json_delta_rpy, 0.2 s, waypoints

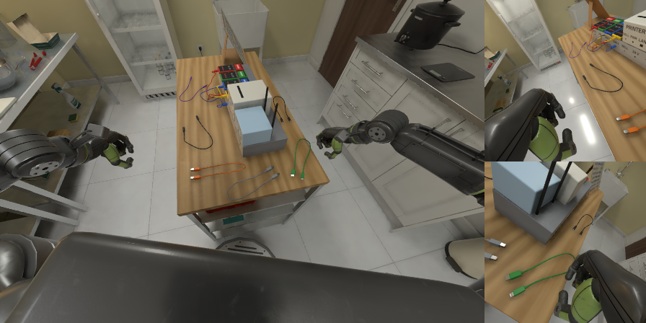R 488 -250 112, -13 2 -99, 91 39 -11, 10, tips 17 29 106, 18 64 108, 6 43 74, -10 40 66, -21 39 60. L 329 375 196, 11 -23 -97, -90 -43 0, 10, tips 17 -29 106, 18 -65 107, 6 -43 74, -10 -40 67, -21 -39 60. Base. Head 7 57. Camera 91 9 603, 54 7 -84, 12 -99 0

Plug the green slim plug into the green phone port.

{"right": {"position": {"x": 36.1, "y": 27.1, "z": -19.1}, "rotation": {"roll": 2.5, "pitch": -0.4, "yaw": 12.5}, "thumb": {"thumb_x": 0.0, "thumb_y": -0.2, "thumb_z": 0.1}, "index": {"index_x": -0.3, "index_y": 0.1, "index_z": 0.0}, "middle": {"middle_x": 0.0, "middle_y": 0.0, "middle_z": 0.1}, "ring": {"ring_x": 0.0, "ring_y": 0.0, "ring_z": 0.1}, "little": {"little_x": 0.3, "little_y": 0.0, "little_z": 0.1}}, "left": {"position": {"x": 0.3, "y": 0.1, "z": -0.2}, "rotation": {"roll": -0.1, "pitch": -0.1, "yaw": 0.0}, "thumb": {"thumb_x": -0.1, "thumb_y": 0.2, "thumb_z": 0.0}, "index": {"index_x": -0.7, "index_y": 0.0, "index_z": 0.2}, "middle": {"middle_x": 0.0, "middle_y": 0.0, "middle_z": 0.1}, "ring": {"ring_x": 0.0, "ring_y": 0.0, "ring_z": 0.1}, "little": {"little_x": 0.2, "little_y": 0.0, "little_z": 0.1}}, "base": {"forward": 0.1, "left": -0.1, "turn_left": 0.0}}
